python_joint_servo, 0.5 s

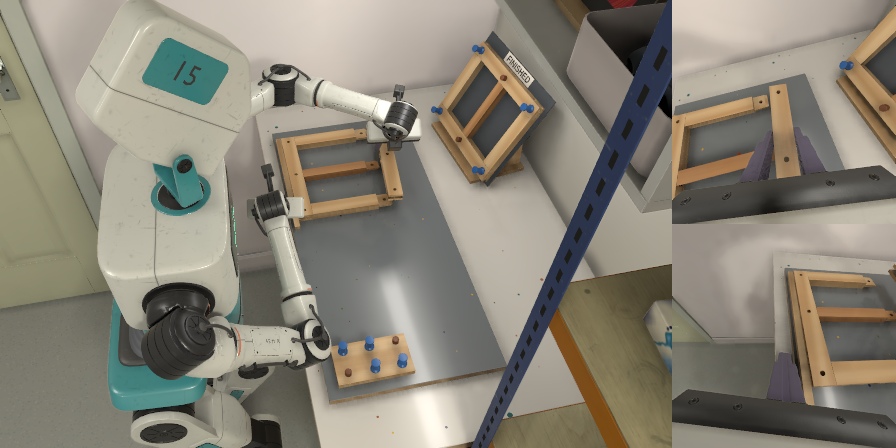R joints 42 -13 -82 99 -147 73 16, 245 294 24, 9 64 -77, 99 -13 1, 0. L joints 77 44 -78 82 -129 108 117, 542 427 80, 3 56 -83, 100 -7 -1, 36. Torso joints 319. Base. Camera 213 -773 1230, 10 63 -77, 99 -16 0
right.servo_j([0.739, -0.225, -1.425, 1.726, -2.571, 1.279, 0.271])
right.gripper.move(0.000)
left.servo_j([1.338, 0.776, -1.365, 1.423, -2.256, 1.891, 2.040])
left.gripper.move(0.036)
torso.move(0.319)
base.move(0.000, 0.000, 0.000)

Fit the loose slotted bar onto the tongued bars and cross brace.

left.servo_j([1.322, 0.745, -1.362, 1.289, -2.266, 1.863, 2.066])
left.gripper.move(0.026)
